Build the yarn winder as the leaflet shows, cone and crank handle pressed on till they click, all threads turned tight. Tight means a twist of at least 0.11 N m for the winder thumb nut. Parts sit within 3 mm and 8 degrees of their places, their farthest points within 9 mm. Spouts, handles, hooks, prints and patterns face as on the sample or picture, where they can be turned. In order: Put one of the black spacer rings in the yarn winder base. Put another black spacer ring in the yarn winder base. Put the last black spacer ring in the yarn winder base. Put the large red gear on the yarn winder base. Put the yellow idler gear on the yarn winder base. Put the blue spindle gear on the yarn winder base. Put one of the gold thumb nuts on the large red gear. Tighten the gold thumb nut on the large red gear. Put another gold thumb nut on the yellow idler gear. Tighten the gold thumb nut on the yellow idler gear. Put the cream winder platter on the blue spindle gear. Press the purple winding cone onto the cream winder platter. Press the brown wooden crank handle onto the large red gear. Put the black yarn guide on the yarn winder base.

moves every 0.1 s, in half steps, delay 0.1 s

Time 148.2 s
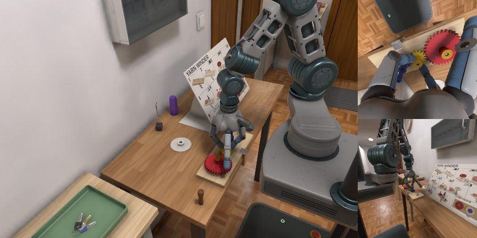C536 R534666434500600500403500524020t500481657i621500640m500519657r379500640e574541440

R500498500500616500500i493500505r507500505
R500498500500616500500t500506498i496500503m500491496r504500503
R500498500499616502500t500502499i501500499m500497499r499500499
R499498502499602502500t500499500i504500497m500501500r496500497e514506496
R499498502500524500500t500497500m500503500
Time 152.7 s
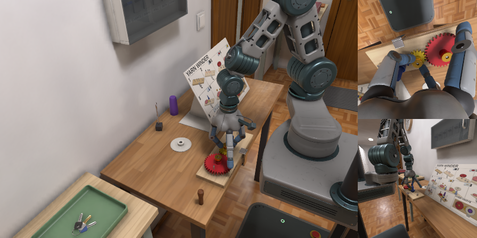C536 R534666434500600500403500524020t500481657i611500649m500519657r389500649e574541440

R500500500500616500500
R500500500500618500500i498500501r502500501
R498498499499618502500i502500499r498500498e514506496
R500500500500616500500
R500500500499592502500i500500499r501500501
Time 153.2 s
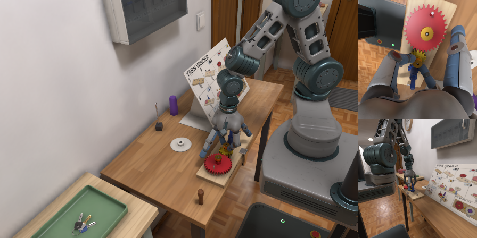C536 R534666434500600500462500592020t500480657i606500652m500519657r395500652e576542440

R496500500499548502500t500509496i501500499m500489495r506500503
hold
Rt500508496i496500502r501500500
Ri495500503r502500501
Rt500508497r503500502
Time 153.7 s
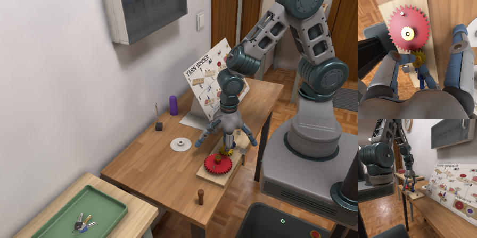C536 R534666434500600500503500600020t500481657i607500651m500519657r398500654e577543439

Rt500497502i496500502m500500501r505500502
Rt500476507i495500502m500523506r505500502
Rt500452506i493500503m500552506r505500502
Rt500433498i493500503m500559502r504500502
Rm500553495
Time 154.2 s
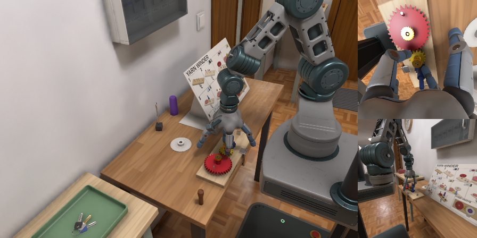C536 R534666434500600500503500600061t500458664i599500655m500538663r403500656e577543439

Rt500472493m500533493
Rt500491497m500519495r501500500
hold
Rt500505500i493500500m500496499r506500500
R500502500t500511500i487500500m500489500r512500500
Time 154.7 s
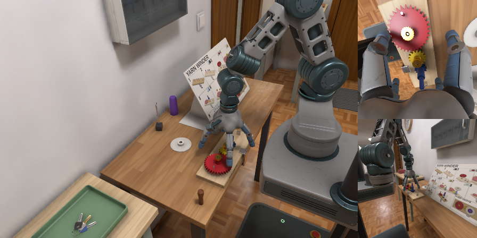C536 R534666434500600500503500600161t500407658i594500657m500593658r407500658e577543439

R500506500500496500500t500511500r512500500
R500504500500470500500t500510499i489500499m500490499r511500499
R500502500500444500500t500510499i489500499m500490499r511500499
R500500500500430500500t500510500i488500500m500490500r511500500
R500500500500432500500t500512500i487500500m500489500r512500500
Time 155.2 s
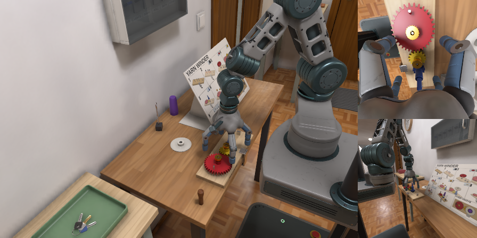C536 R534667434500600500476500597133t500425657i576500657m500576658r424500657e575543440

R500500500500456500500t500512500i487500500m500488500r513500500
R500500500t500511500i488500500m500489500r512500500
Rt500512500i488500500m500489500r512500500
Rt500505500i495500500m500495500r505500500
Rt500505500i495500500m500495500r505500500
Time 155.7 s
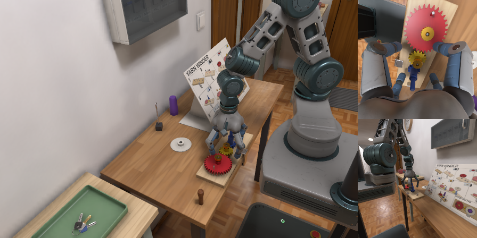C536 R534667434500600500452500588103t500440658i560500657m500562658r440500657e575542440

Rt500505500i495500500m500495500r505500500
hold
Rt500505500i495500500m500495500r505500500
Rt500505500i495500500m500495500r505500500
Rt500505500i495500500m500495500r505500500
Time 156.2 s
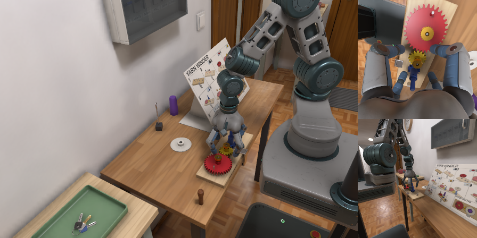C536 R534667434500600500452500588089t500448658i553500657m500556658r447500658e575542440

Rt500505500i495500500m500495500r505500500
Rt500505500i495500500m500495500r505500500
Rt500506500i495500500m500495500r505500500
Rt500506500i495500500m500495500r505500500
Rt500506500i495500500m500494500r505500500
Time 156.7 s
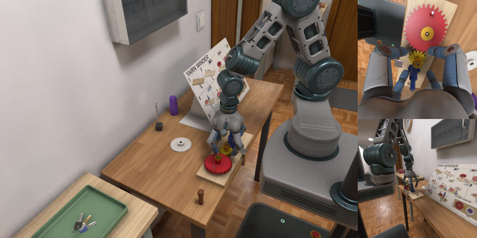C536 R534667434500600500452500588074t500456658i546500657m500549658r453500658e575542440

Rt500506500i495500500m500494500r505500500
Rt500506500i495500500m500494500r505500500
Rt500506500i495500500m500494500r505500500
Rt500506500i495500500m500494500r505500500
Rt500506500i495500500m500494500r505500500
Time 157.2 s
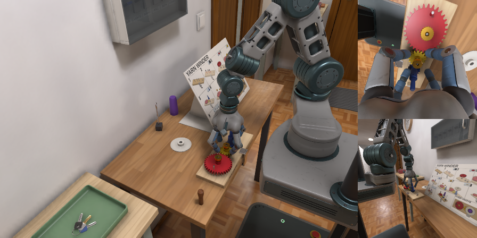C536 R534667434500600500452500588055t500466658i538500657m500540658r461500658e575542440

Rt500506500i495500500m500494500r505500500
Rt500506500i495500500m500494500r505500500
Rt500506500i495500500m500494500r505500500
Rt500506500i495500500m500494500r505500500
Rt500506500i495500500m500494500r505500500
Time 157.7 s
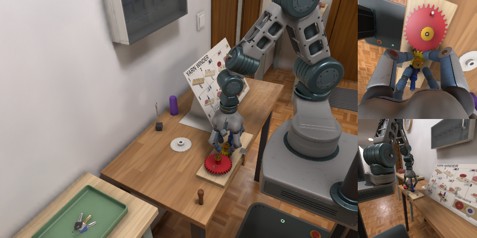C536 R534667434500600500452500588039t500475658i532500657m500532658r468500658e575542440

Rt500506500i495500500m500494500r505500500
Rt500506500i495500500m500494500r505500500
Rt500500499i495500500m500494500r505500500
Ri495500500m500494500r505500500
Ri495500500m500494500r505500500
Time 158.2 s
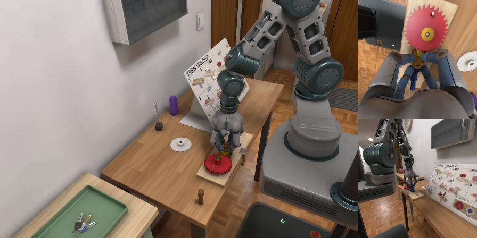C536 R534667434500600499452500588024t500480659i525500657m500523658r475500658e575542440

Ri495500500m500494500r505500500
Ri495500500m500499499r505500500
Ri500500499r505500500
Rt500507497i489500495m500487494r511500495
Rt500521489i469500481m500467480r530500481
Rt500526485i461500474m500460473r537500473
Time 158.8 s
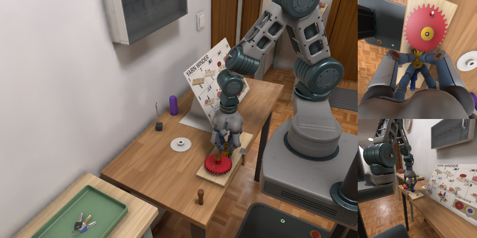C536 R534667434500600500452500588020t500480657i520500657m500519657r481500658e575542440

Rt500526484i461500472m500460471r538500472
Rt500528481i458500466m500457466r541500467
Rt500531479i454500462m500453461r544500462
Rt500532478i453500459m500452458r546500459
hold
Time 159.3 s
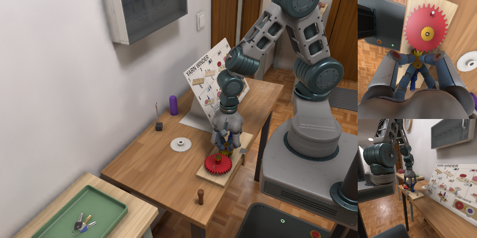C536 R534667434500600500452500588017t500481656i519500657m500517657r483500657e575542440

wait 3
R500496500
hold
hold
R500496500500532500500
R500496500500562500500
R500496500500576500500e512506495
R500496500500570500500
R501496498500546500500m501454459
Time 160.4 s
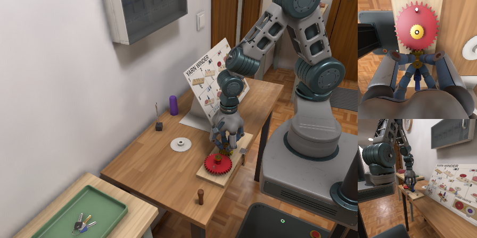C536 R534667434500600500484500599018t500480656i519500657m500517657r483500657e576543439

R500498500500520500500
hold
hold
R500496500t500525485i462500472m501462472r537500472
Rt500509496i485500493m500486493r514500493
R501494498t500499500i501500500m500501500r499500500
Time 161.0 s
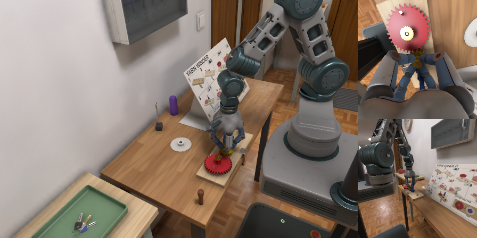C536 R534667434500600500503500600017t500481656i519500657m500517657r483500657e576543439

Rt500497500i503500500m500503500r497500500
Rt500496499i504500499m500503499r496500499
R500498500m500502499
Rt500499500
Rt500501500m500502500r498500500
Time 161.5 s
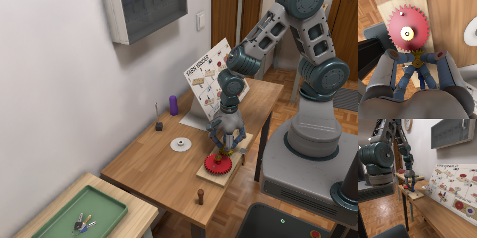C536 R534666434500600500504500600026t500476656i523500657m500521657r478500657e577543439

Rt500500501i501500500m500504500r497500500
R500502500t500499501i502500501r498500501
Rt500498501r498500501
R500502500
hold
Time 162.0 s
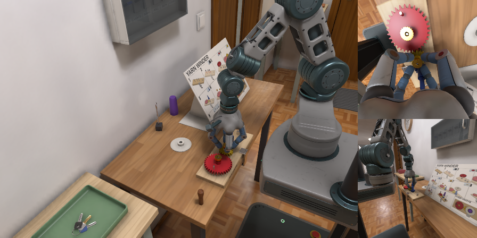C536 R534666434500600500504500600031t500475657i525500657m500525657r475500658e577543439

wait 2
R500500500500470500500
R500502500500440500500
R500502500500426500500
R500502500500430500500
R500500500500454500500
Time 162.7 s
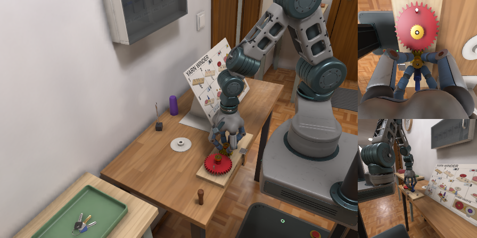C536 R534667434500600500471500596031t500475657i525500657m500525657r475500658e575543440

hold
hold
Rt500504501i495500500m500496501r505500500
hold
Rt500504500i495500500m500496500r505500500
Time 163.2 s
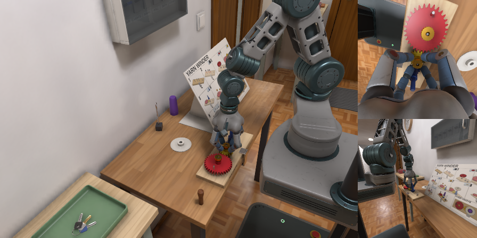C536 R534667434500600500452500588030t500476657i525500658m500525657r475500658e575542440

Rt500506500i495500500m500494500r505500500
Rt500506500i499500500m500494500r505500500
Rt500501500m500497500r501500500
Rt500513492i479500488m500480488r520500488
Rt500526482i460500472m500462472r538500472
